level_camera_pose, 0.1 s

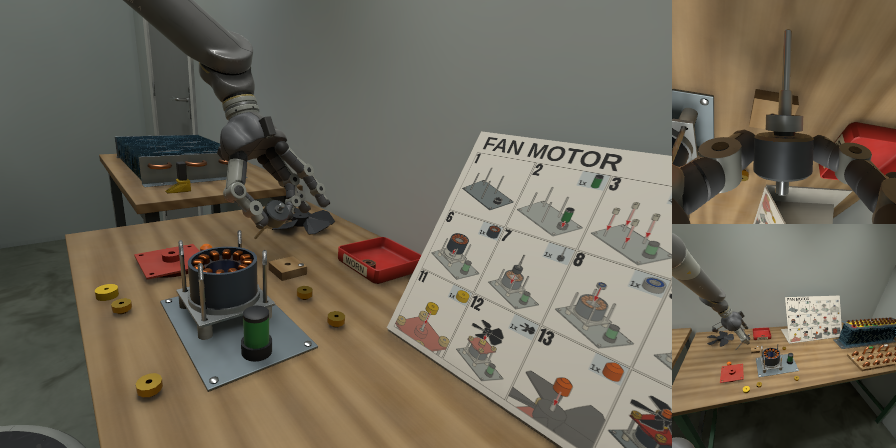R -100 213 655, 34 90 -27, 68 -4 73, 35, tips 0 -31 175, 30 96 176, 0 28 177, -30 94 176. Camera 1111, 2 33 94, 100 -5 0
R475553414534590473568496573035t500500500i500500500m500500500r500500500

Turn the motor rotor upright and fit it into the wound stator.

R469556418523594474581496558021t500536484m500448470
